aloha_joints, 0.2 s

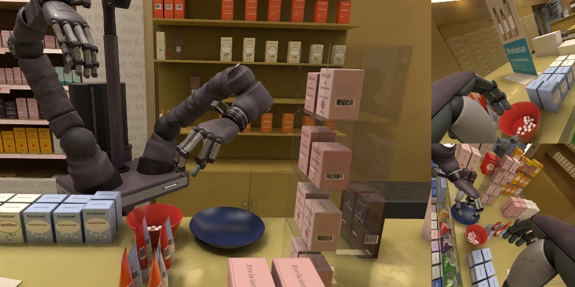R joints 7 -25 19 97 -17 73 7, 383 -306 349, 0 0 -100, 100 0 0, 114, tips 15 -24 137, 21 109 141, 4 109 141, -13 110 136, -28 111 118. L joints -2 51 47 64 2 55 -46, 613 -169 132, -20 -42 -88, -21 90 -38, 42, tips 15 -14 140, 24 -70 141, 6 -71 140, -9 -32 71, -22 -32 63. Torso joints 521. Camera 1105 -607 374, -66 71 -26, 73 69 2
[-0.038, 0.889, 0.820, 1.110, 0.043, 0.963, -0.797, 0.37, 0.015, -0.014, 0.140, 0.024, -0.070, 0.141, 0.006, -0.071, 0.140, -0.009, -0.032, 0.071, -0.022, -0.032, 0.063, 0.118, -0.432, 0.337, 1.691, -0.291, 1.276, 0.114, 1.00, 0.015, -0.024, 0.137, 0.021, 0.109, 0.141, 0.004, 0.109, 0.141, -0.013, 0.110, 0.136, -0.028, 0.111, 0.118, 0.521]

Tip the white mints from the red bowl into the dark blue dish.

[-0.034, 0.985, 0.838, 1.062, 0.033, 0.973, -0.879, 0.37, 0.015, -0.013, 0.140, 0.024, -0.071, 0.141, 0.006, -0.071, 0.140, -0.009, -0.032, 0.071, -0.022, -0.032, 0.063, 0.118, -0.432, 0.337, 1.691, -0.290, 1.277, 0.114, 1.00, 0.015, -0.024, 0.137, 0.021, 0.109, 0.141, 0.004, 0.109, 0.141, -0.013, 0.110, 0.136, -0.028, 0.111, 0.118, 0.521]
